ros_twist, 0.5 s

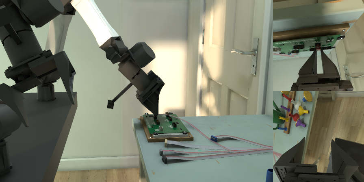R 194 -420 214, 42 -36 -83, -90 -13 -40, 75. L 448 136 44, 70 3 -72, -1 100 3, 11. Camera 286 -923 348, 9 97 -21, 100 -9 0

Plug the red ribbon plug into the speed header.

right_twist: {linear: {x: 0.000, y: 0.000, z: 0.000}, angular: {x: 0.00, y: 0.00, z: 0.00}}
right_gripper: {position: 0.075}
left_twist: {linear: {x: 0.004, y: -0.001, z: 0.018}, angular: {x: 0.00, y: -0.02, z: 0.00}}
left_gripper: {position: 0.001}
